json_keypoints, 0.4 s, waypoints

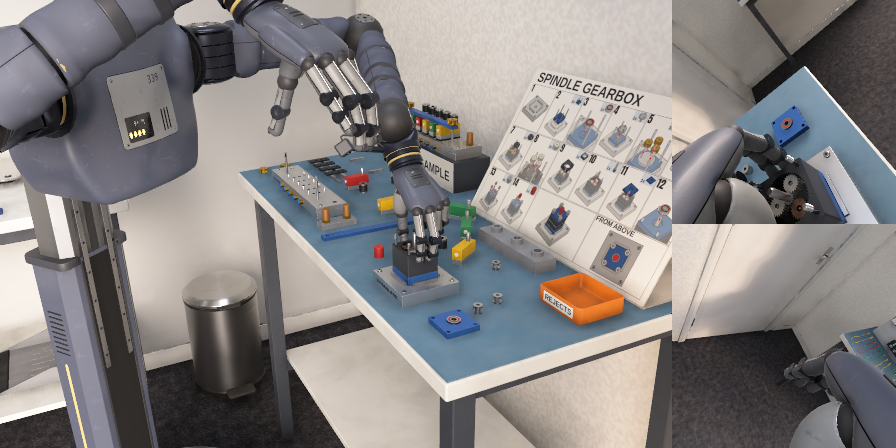R 559 -183 383, 0 0 -100, 100 0 0, 96, tips 15 -12 123, 21 106 124, 4 106 125, -13 107 122, -28 104 102. L 500 193 77, 0 0 -100, -79 61 0, 53, tips 15 -11 125, 24 -79 126, 6 -79 125, -10 -40 66, -21 -39 60. Base. Camera 939 -806 575, -47 80 -38, 87 49 -5
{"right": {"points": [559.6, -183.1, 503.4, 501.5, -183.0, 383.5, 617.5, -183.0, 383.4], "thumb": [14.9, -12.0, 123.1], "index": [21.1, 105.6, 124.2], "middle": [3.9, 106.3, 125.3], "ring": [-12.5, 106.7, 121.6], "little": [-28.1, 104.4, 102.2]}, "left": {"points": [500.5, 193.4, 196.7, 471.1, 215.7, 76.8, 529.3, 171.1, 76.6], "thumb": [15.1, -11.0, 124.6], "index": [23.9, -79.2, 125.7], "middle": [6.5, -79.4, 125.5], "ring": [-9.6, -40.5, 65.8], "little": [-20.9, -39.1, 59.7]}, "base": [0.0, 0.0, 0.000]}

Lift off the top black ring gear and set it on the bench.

{"right": {"points": [559.5, -183.1, 503.4, 501.4, -183.0, 383.5, 617.4, -183.0, 383.4]}, "left": {"points": [500.4, 193.6, 200.2, 477.7, 210.7, 80.3, 522.4, 176.5, 80.2], "thumb": [16.2, -30.3, 122.4], "index": [22.6, -68.6, 124.4], "middle": [6.4, -69.0, 123.1], "ring": [-9.5, -40.4, 60.7], "little": [-20.5, -39.1, 55.8]}, "base": [0.0, -0.1, 0.000]}
